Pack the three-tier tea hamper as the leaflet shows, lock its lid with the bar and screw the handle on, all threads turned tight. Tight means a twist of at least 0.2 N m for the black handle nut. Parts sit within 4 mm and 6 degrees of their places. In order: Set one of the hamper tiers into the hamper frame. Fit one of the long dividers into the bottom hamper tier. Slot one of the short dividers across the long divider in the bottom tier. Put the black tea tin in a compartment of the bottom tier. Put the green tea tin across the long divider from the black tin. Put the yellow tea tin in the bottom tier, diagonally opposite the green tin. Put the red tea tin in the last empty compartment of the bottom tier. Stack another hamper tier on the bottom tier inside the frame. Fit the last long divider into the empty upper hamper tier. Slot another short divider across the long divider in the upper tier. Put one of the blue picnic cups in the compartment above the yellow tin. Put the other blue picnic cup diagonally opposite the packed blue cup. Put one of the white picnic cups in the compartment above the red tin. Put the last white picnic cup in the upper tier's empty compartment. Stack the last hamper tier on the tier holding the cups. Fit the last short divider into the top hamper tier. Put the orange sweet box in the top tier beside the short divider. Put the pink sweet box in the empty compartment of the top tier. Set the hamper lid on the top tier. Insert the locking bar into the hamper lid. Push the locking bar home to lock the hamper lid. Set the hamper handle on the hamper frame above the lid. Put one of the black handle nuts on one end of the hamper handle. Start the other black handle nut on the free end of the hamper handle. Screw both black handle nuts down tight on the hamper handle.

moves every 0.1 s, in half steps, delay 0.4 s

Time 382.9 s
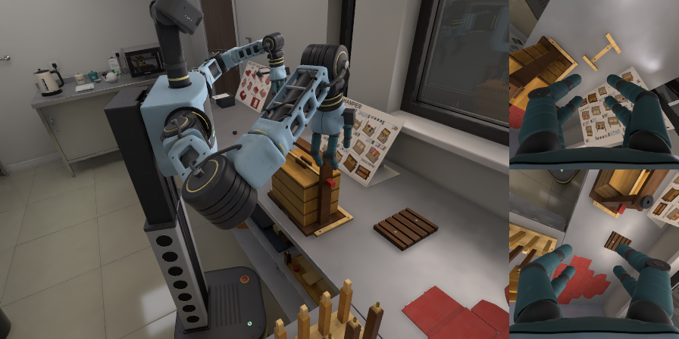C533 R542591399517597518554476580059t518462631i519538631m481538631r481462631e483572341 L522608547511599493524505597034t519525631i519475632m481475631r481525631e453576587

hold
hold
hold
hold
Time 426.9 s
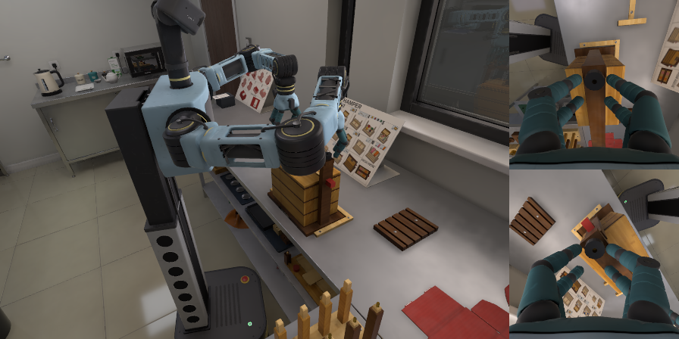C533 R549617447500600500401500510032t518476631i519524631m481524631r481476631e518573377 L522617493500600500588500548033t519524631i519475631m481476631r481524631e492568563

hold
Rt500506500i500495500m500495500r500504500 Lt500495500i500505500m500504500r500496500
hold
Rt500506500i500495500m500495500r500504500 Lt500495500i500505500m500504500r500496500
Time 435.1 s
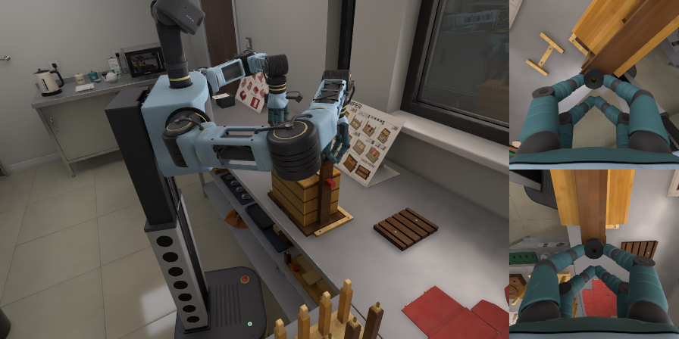C533 R550617438500600500590499544019t518482630i519518631m481506630r481497630e515571370 L515617499500600500466501406019t518517630i519482630m481497631r481506631e488575569

R490498500500554500500 L509498506500556500500
R492498500500540502500 L505498503500542500500
hold
hold
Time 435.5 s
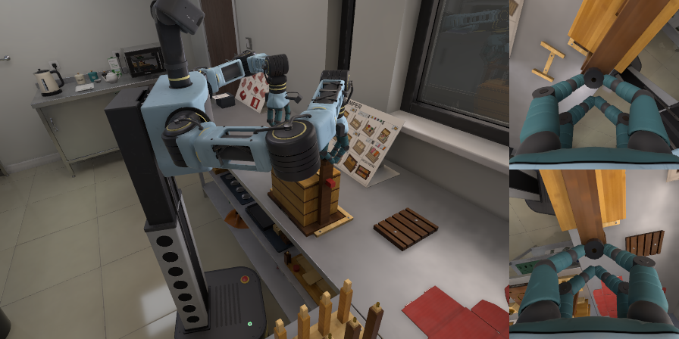C533 R549617437501600500597499525019t518483630i519518631m481506630r481497630e514571369 L515617500500600500449500414019t519517630i519482630m481497631r481506631e487575569

R496498499500504500500
hold
hold
R496498499500516500500 L501498502500520498500
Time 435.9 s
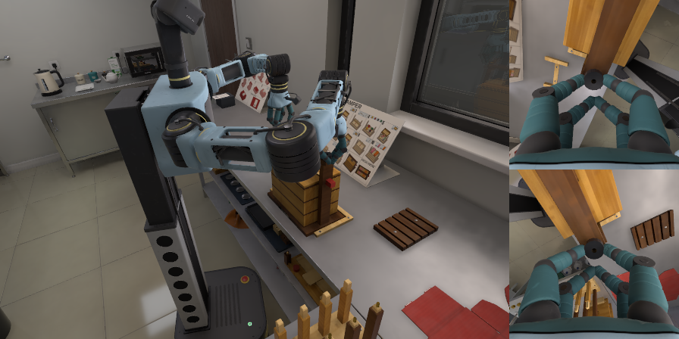C533 R548617437500600500600500502019t518483630i519518631m481506630r481497630e514571369 L516617500500600500429500429019t519517630i519482630m481497631r481506631e487576569

R492498500500532500500 L503498505500540498500
R490498500500546500500e498492500 L507498506500558500500e500498500
R490498500500552500500 L507498506500562500500
R489498502502554500500t501525487i499459473 L505498503500548500500
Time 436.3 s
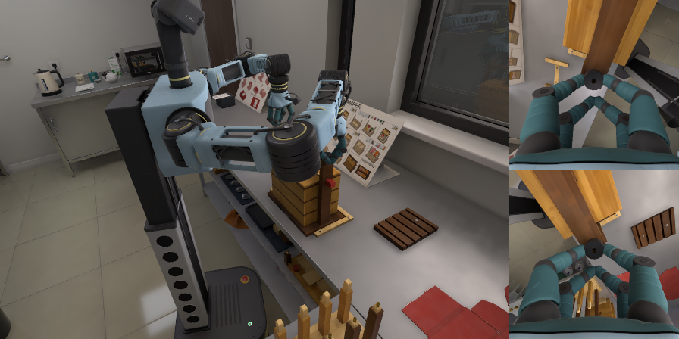C533 R548617437501600500600499501019t518483630i519518631m481506630r481497630e514571369 L516617500500600500428500430019t519517630i519482630m481497631r481506631e487576569

R489496502502552500500
R491496502500540500500 L500498502500514500500
hold
hold
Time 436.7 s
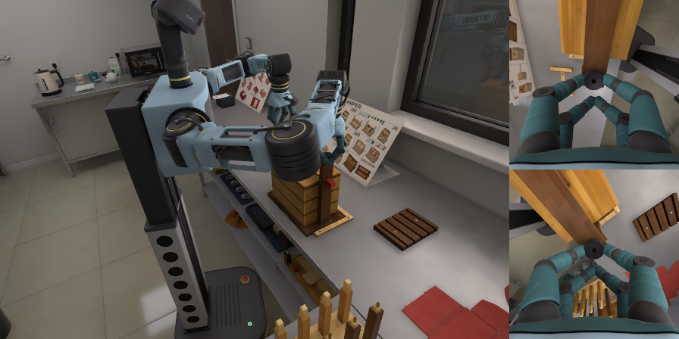C533 R547617437501600500598499482019t518483630i519518631m481506630r481497630e514570369 L517617501500600500414500449019t519517630i519482630m481497631r481506631e487576570

hold
hold
R499498504
hold
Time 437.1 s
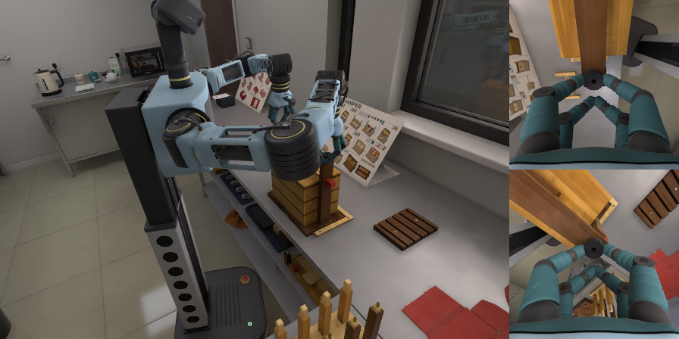C533 R546617437501600499592499460019t518483630i519517631m481506630r481497630e514569368 L518617501500600500408500460019t520517630i519482630m481497631r481506631e487576570

hold
Lt499475487i501540474
L497496503
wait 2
Rt500520492i499468482m500470480r500530479 Li501540474
Rt500507498i500488496m500489495r500511495 Li501540474
Rt500499500i500501500m500501500r500499500 Li501540474
Rt500497500i500503500m500503500r500497500 Li501540474
Rt500496500i500505500m500505500r500495500 Li502540474
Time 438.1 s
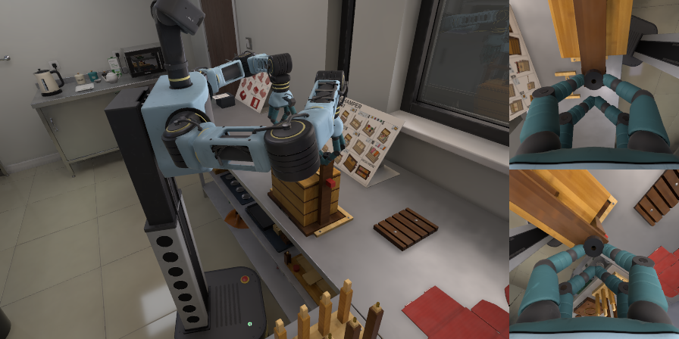C533 R546617437500600499591499458019t518482630i519517631m481506631r481496630e514569368 L518617501500600501408500460019t520517630i519482630m481497631r481506631e487576570

Rt500490500i500509500m500516500r500482500 Li502540474
Rt501489500i500509500r500482500 Li502540474
Rt501495501i500503500 Li502540474
Rt500503501m500506500 Li502540474
Li502540474
Rt500504500 Li502540474
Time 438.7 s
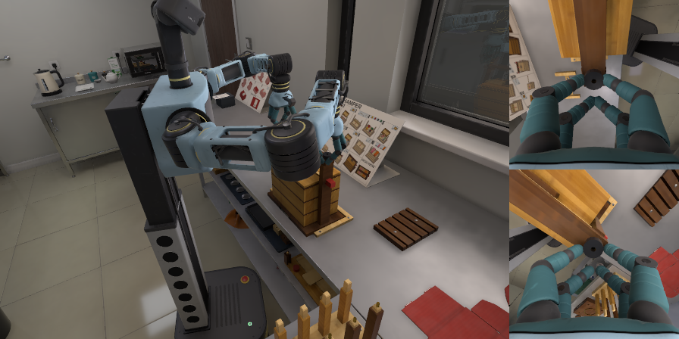C533 R546617437501600500591499458029t518476630i519522631m481512631r481490631e514569369 L518617501500600500408500460019t520517630i519482630m481497631r481506631e487576570

Rm500501500 Li502540474
R498498501500494500500 Li502540474
R504498501500464500500 Li502540474
R508498500500428500500 Li502540473
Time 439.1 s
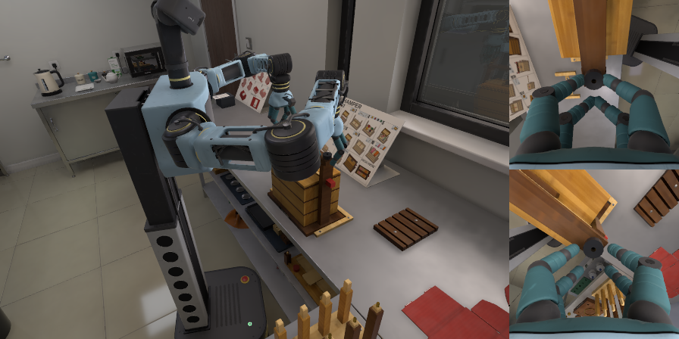C533 R546617437501600500591499459036t518473631i519526631m481524631r481476631e514569369 L518617501500600500408500460019t520517630i519482630m481497631r481506631e487576570

R515498499500398500500 Li502540473
R516498502500388500500e504502507 Li502540473
R512498501500414500500 Li502540474
Li503540473
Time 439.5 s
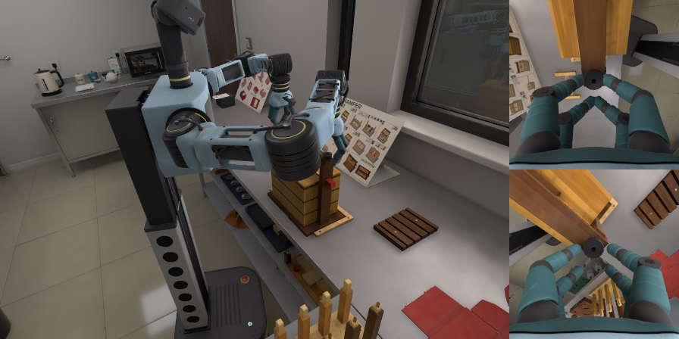C533 R547617437500600500594500466034t519475631i519525631m481525631r481475631e514570369 L518617501500600500408500460019t520517630i519482630m481497631r481506631e487576570

Li503540473
Li503540473
Li503540473
Li503540473
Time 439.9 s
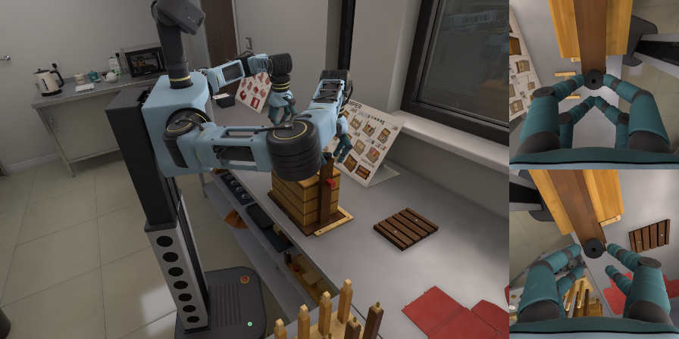C533 R549617437500600500598500518034t519475631i519525631m481525631r481475631e514570369 L518617501500600500408500460019t520517630i519482630m481497631r481506631e487576570

Lt498475488i503540473
Li503540473
R497500503 Li503540473
Li503540473
R495498503 Li503540473
R495498503 Li503540473
Li503540473
Li503540473
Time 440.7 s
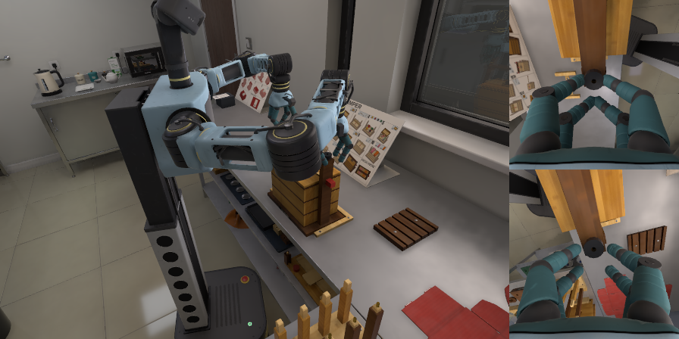C533 R549617437500600500597500523034t519475631i519525631m481525631r481475631e514570370 L518617501500600500408500460019t519517630i519482630m481497631r481506631e487576570

Li503540473
Li503540473
Rt500505500i500495500m500494500r500504500 Li503540473
Li503540473
Rt500505500r500504500 Li503540473
Rt500505500i500495500m500494500r500504500 Li503540473
Rt500505500i500495500m500494500r500504500 Li503540473
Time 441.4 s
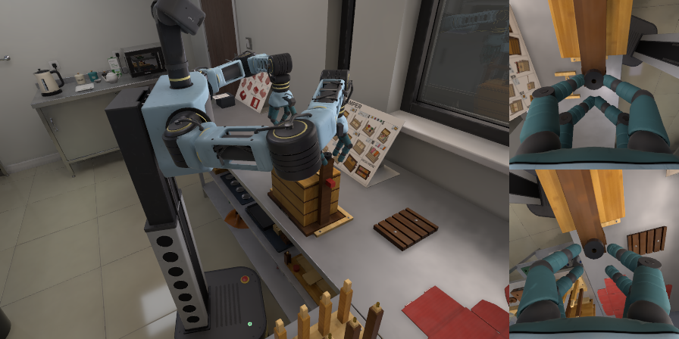C533 R549617438500600500597500523034t519475631i519525631m481525631r481475631e514570370 L518617501500600500408500460019t519517630i519482630m481497631r481506631e487576570

Rt500500499i500498500m500494500r500504500 Li503540473
Rt500499500i500501500m500494500r500504501 Li503540473
Rm500494500r500504501 Li503540473
Rm500494500r500504500 Li503540473
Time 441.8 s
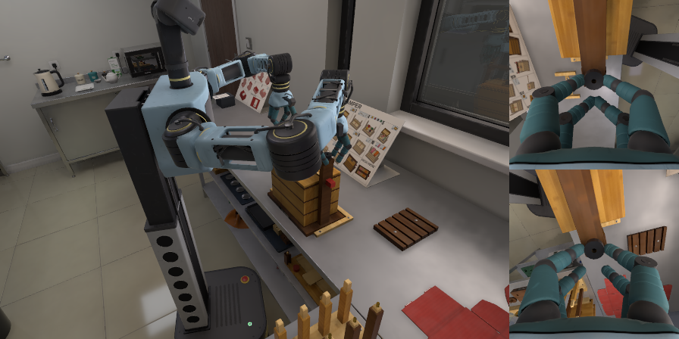C533 R549617438500600500597500523024t519480631i519520631m481518631r481480631e514570370 L518617501500600500408500460019t519517630i519482630m481497631r481506631e487576570

Rm500494500r500506500 Li503540473
Rm500494500r500506500 Li503540473
Rr500506500 Li503540473
Rr500506500 Li503540473
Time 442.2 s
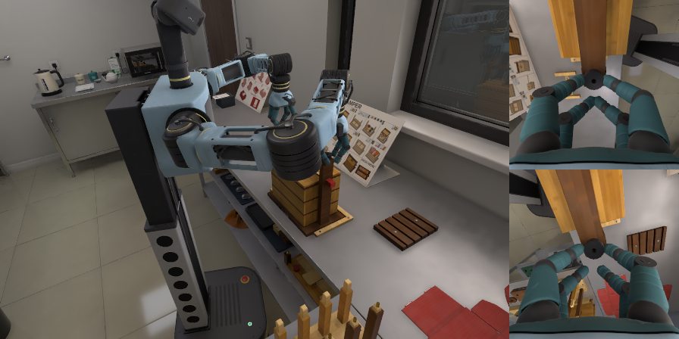C533 R549617438500600500597500523025t519479631i519521631m481511631r481484632e514570370 L518617501500600500408500460019t519517630i519482630m481497631r481506631e487576570

Rr500506500 Li503540473
Rt500512496i500483494m500484492r500516492 Li503540473
Rt500523490i500468484m500469479r500529480 Li503540473
Rt500530484i500458474m500460466r500538468 Li503540473
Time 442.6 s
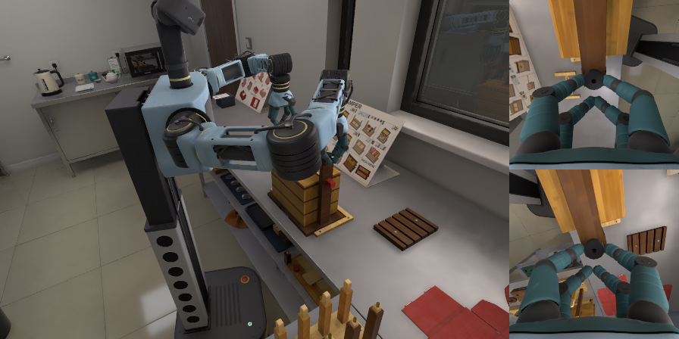C533 R549617438500600500597500523026t519479632i519521631m481505632r481490632e514570370 L518617501500600500408500460019t519517630i519482630m481497631r481506631e487576570

Rt500528485m500461467 Li503540473
R496498501500512500500r500536470 Li503540473
R492498500500534500500 Li503541473
R490498500500544500500 Li503541473
R492498500500536500500 Li503541473
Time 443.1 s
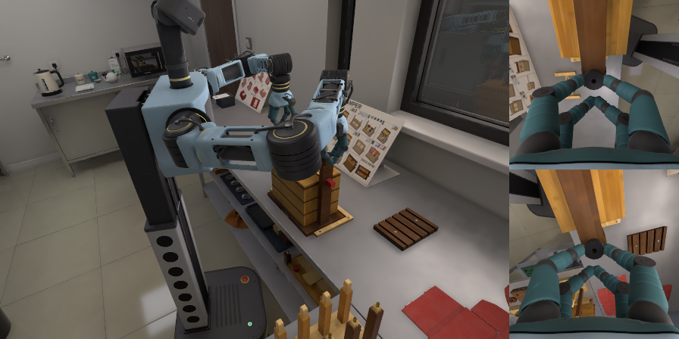C533 R549617437500600500597500523020t519483630i519518630m481504631r481494631e514570370 L518617501500600500408500460019t519517630i519482630m481497631r481506631e487576570

Li503540473
Li503540473
Li503540473
Lt500475488i503541473
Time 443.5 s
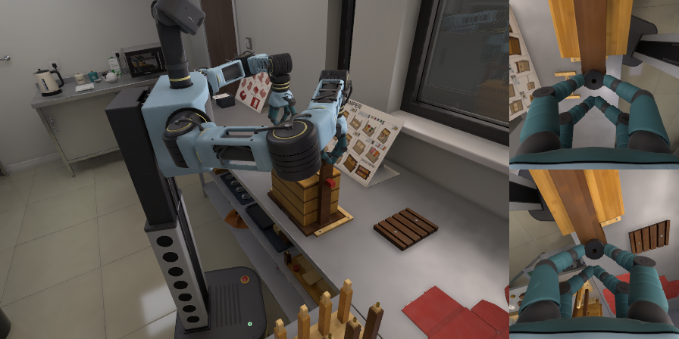C533 R549617437500600500599500512019t518483630i519518631m481504631r481494630e514570369 L518617501500600500408500460019t519517630i519482630m481497631r481506631e487576570

Li503541473
R496498501500510500500 L500498502499508498500i503541473
R494498501500522500500 L500498502500522498500t499475488i503540473
R494498501500526500500 L501498502500526498500i503540473
L500498500500522500500i503540473
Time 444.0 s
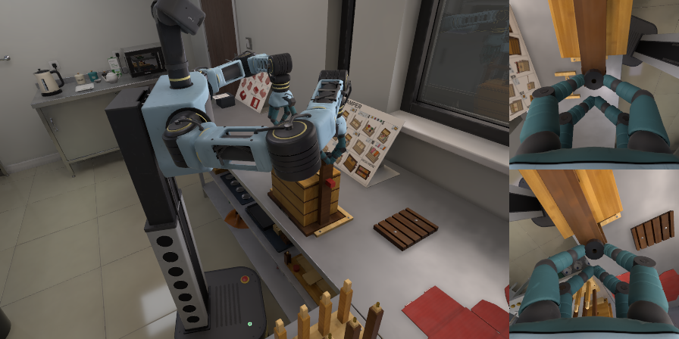C533 R548617437500600500600500504019t518483630i519518631m481504631r481494630e514570369 L518617501500600500408500460019t519517630i519482630m481497631r481506631e487576570

R497498495500512500500 L500498500i503541473
R497498495 Li503541472
Li503541472
Li503540472
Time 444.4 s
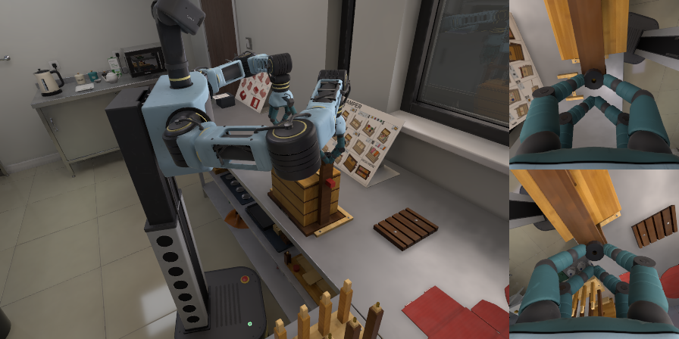C533 R548617438500600500600500495018t519484630i519518631m481504631r481494630e514570369 L518617502500600500405500468019t519517630i519482630m481497631r481506631e487576570

Li503540472
Rt500514495i500477490m500478487r500521488 Li503540472
Rt500499500i500499500m500499500r500499500 Li503540473
Rt500498500i500502500m500502500r500498500 Li503540473
Rt500496500i500504500m500504500r500496500 Li503540473
Rt500491500i500509499m500515499r500486499 Li503540472
Rt500489501i500510500m500519500r500484500 Li503540473
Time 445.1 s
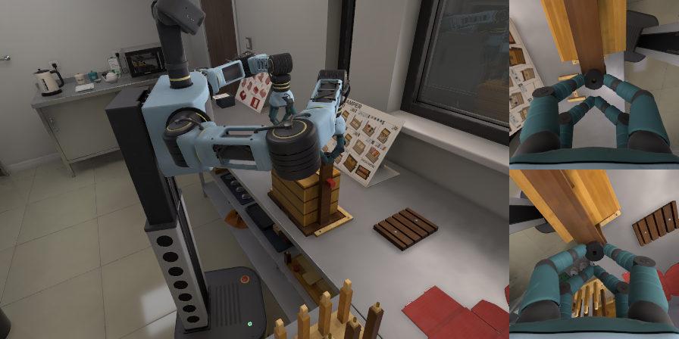C533 R548617438500600500600500492019t519483630i519518631m481504631r481494631e514570369 L518617502500600500404500471019t519517630i519482630m481497631r481506631e487576570

Rt500493501i500505500m500516500 Li503540473
Rt500501500i500499500 Li503540473
R500498500500484500500t500504500i500496500 Li503540473
R504498499500458500500 Li503540472
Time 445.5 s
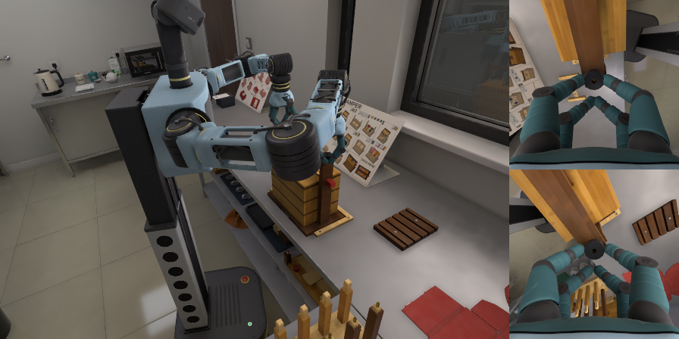C533 R548617437500600500600500491028t519478630i519523631m481509631r481489631e514570369 L518617501500600500404500471019t519517630i519482630m481497631r481506631e487576570

R506498499500446500500 Li503540472
R504500499500458500500 Li503540472
Li503540472
Li503540472
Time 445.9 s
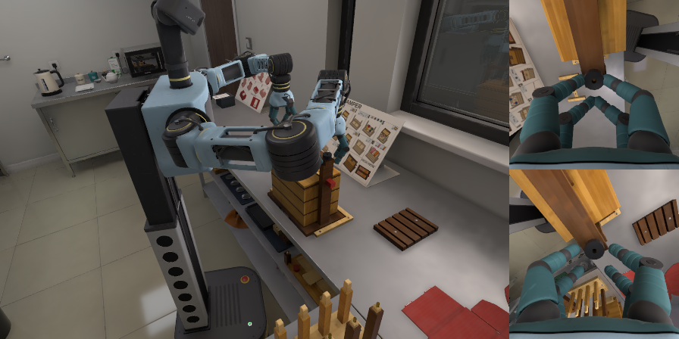C533 R548617438500600500600500493037t519474631i519527631m481524631r481476631e514570369 L518617501500600500404500471019t519517630i519482630m481497631r481506631e487576570

Li504540472
Li504540472
Li504540472
Li504540472
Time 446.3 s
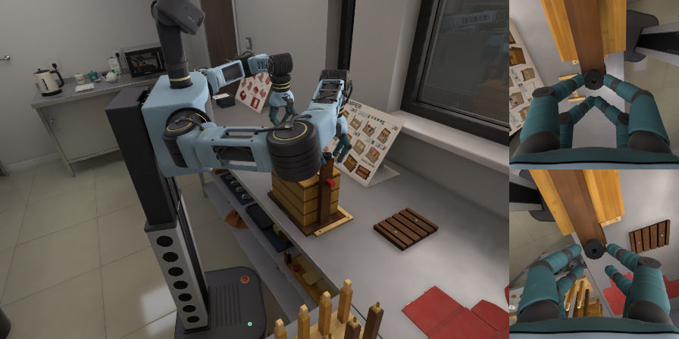C533 R549617437500600500599500516033t519475631i519525631m481525631r481475631e514571370 L518617501500600500404500471019t519517630i519482630m481497631r481506631e487576570

Rt500504500i500496500m500494500r500505500 Li504540472
Li504540472
R498498501t500504500i500496500m500494500r500505500 Li504540472
Rt500504500i500496500m500494500r500505500 Li504540472
Rt500504500i500496500m500494500r500505500 Li504540472
Rt500502500i500496500m500494500r500505500 Li504540472
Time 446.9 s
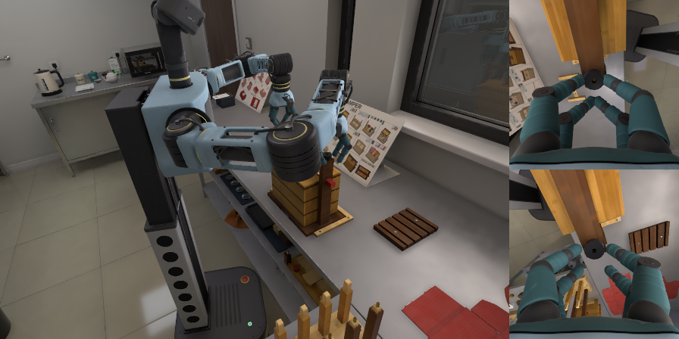C533 R549617437500600500599500516030t519477631i519523631m481523631r481477631e514571370 L518617502500600500404500471019t519517630i519482630m481497631r481506631e487576570

Rt500499500i500501500m500494500r500505500 Li504540472
Rm500494500r500505500 Li504540472
Rm500494500r500505500 Li504540472
Rm500494500r500505500 Li504540472
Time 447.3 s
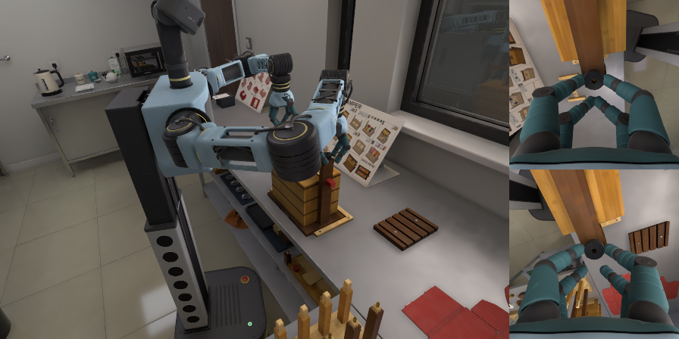C533 R549617438500600500599500516024t519480631i519520631m481516631r481483631e515571370 L518617501500600500404500471019t519517630i519482630m481497631r481506631e487576570

Rm500494500r500505500 Li504540472
Rr500505500 Li504540472
Rr500505500 Li504541472
Rt500506498i500491497m500491495r500508496 Li504541472
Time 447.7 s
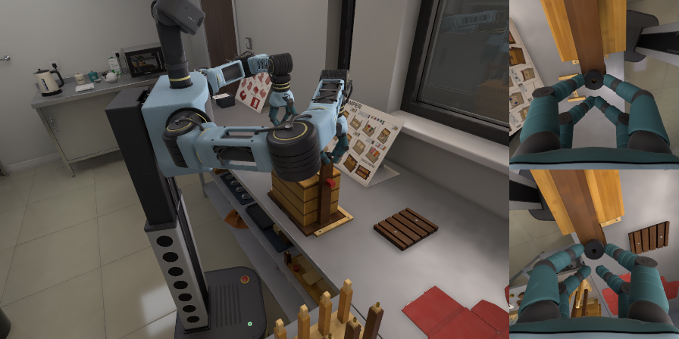C533 R549617438500600500599500516026t519479631i519521631m481509632r481488631e515571370 L518617502500600500404500471019t519517630i519482630m481497631r481506631e487576570

Rt500517493i500474489m500475484r500524485 Li504541472
Rt500501500i500499500m500496499r500503499 Li504540472
Rt500511497i500484494m500481490r500519491 Li504540472
Rt500521491i500469484m500468478r500532479 Li504541472
R496498499500504500500t500528485i500460475m500461466r500540468 Li504541472
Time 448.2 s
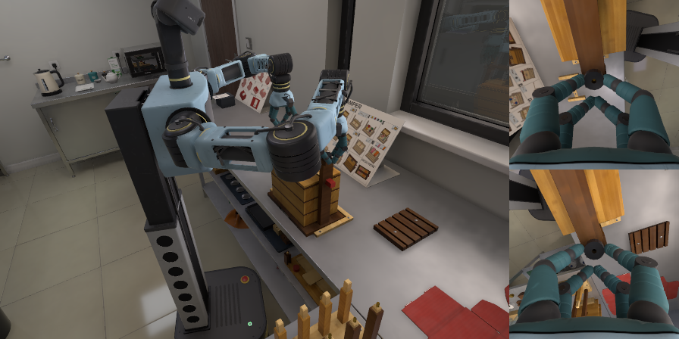C533 R549617438500600500599500516025t519480631i519521631m481506632r481492632e515571370 L518617502500600500404500471019t519517630i519482630m481497631r481506631e487576570

R494498499500522500500t500526486m500461467 Li504541472
R492498498500542500500t500526486e497490497 Li504541472
R492498498500542498500i500460475e497490497 Li504541472
Re499496498 Li504541472
Li504541472
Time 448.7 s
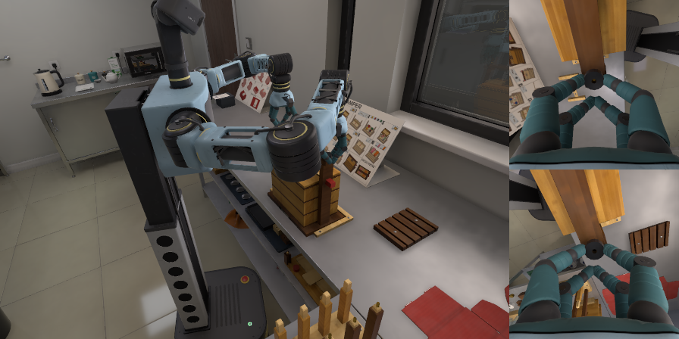C533 R549617438500600500599500516019t519483630i519518630m481504631r481494631e515571370 L518617502500600500404500471019t519517630i519482630m481497631r481506631e487576570

Li504541472
Li504541472
Li504541472
Rt500519491i500469483m500468477r500531478 Li504541472
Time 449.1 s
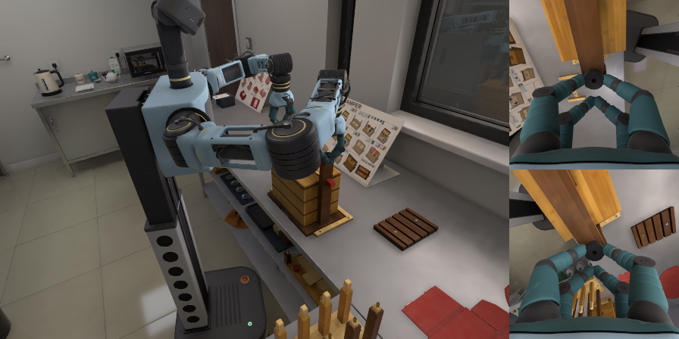C533 R548617438501600500600499497018t519483629i519518630m481504631r481494631e514570369 L518617502500600500404500471019t519518630i519482630m481497631r481506631e487576570

Rt500507498i500488496m500488494r500512494 Li505541472
Rt500499500i500501500m500501500r500499500 Li505541472
Rt500497500i500503500m500503500r500497500 Li505541472
Rt500496500i500505500m500505500r500495500 Li505541472
Rt500490501i500510500m500519500r500483500 Li505541472
Rt500488501m500518499 Li505541472
Rt500493501i500503500 Li505541472
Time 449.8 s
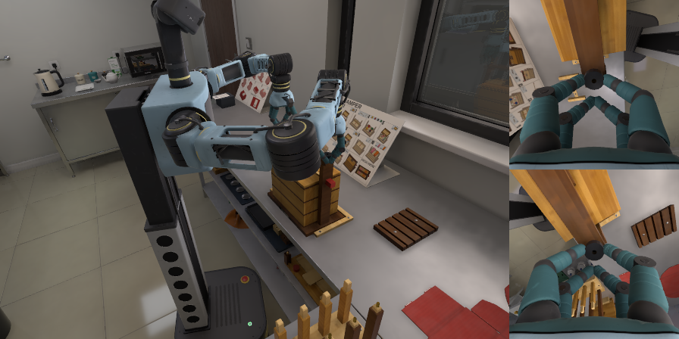C533 R548617438501600500600499496022t519481630i519520631m481505632r481493631e514570369 L518617502500600500404500471019t519517630i519482630m481497631r481506631e487576570

Rt500501500i500498500m500507499 Li505541472
Rt500505500 Li505541472
Li505541472
Li505541472
